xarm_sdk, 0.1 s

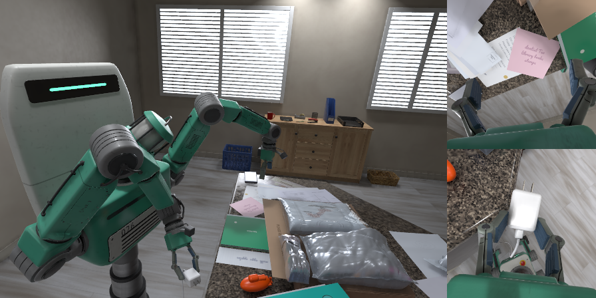R 329 -46 998, 58 -35 -73, -52 -85 -1, 40. L 396 552 1107, 0 0 -100, 0 -100 0, 116. Base. Camera 676 -594 1655, -38 86 -35, 91 42 4
right.set_servo_cartesian([328.5, -46.5, 997.6, -179.4, -42.9, -32.0])
right.set_gripper_position(290)
left.set_servo_cartesian([395.9, 552.1, 1107.5, 179.9, 0.1, 0.0])
left.set_gripper_position(850)
base.move(0.0, 0.0, 0.0)

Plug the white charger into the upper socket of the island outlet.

right.set_servo_cartesian([327.3, -47.7, 997.9, -179.6, -42.9, -32.0])
right.set_gripper_position(221)
left.set_servo_cartesian([395.8, 552.0, 1108.1, 179.9, 0.0, 0.0])
